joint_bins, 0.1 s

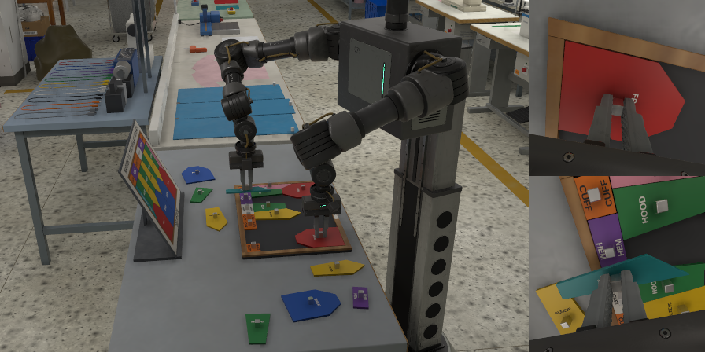R joints 80 38 -114 113 -65 -18 90, 421 -261 73, 0 0 -100, -95 31 0, 12. L joints 74 1 -121 113 -66 -26 93, 309 57 30, 0 0 -100, 95 -31 0, 12. Torso joints 838. Base. Camera 1076 1434 955, -35 -83 -42, -92 40 -2

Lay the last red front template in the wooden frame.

128 128 128 128 128 128 128 0 128 128 128 128 128 128 130 72 128 128 128 128
